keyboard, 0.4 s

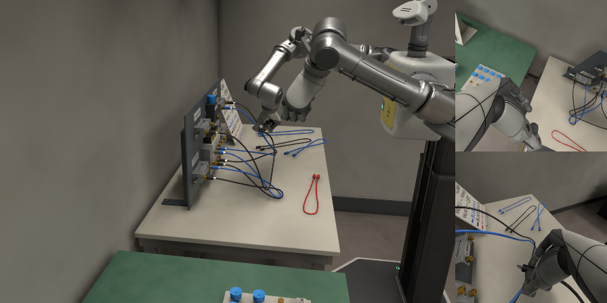R 130 549 1606, -51 83 23, 73 27 63, 0, tips 18 38 121, 19 60 123, 7 48 68, -11 47 60. L 192 296 1033, 25 66 70, 67 -64 37, 13, tips 16 -31 122, 18 -71 123, 7 -47 80, -11 -43 71. Base. Camera 759, 0 37 93, 100 0 0

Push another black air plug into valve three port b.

R> a71 f51 w14 k5 q23 j2 L> x1
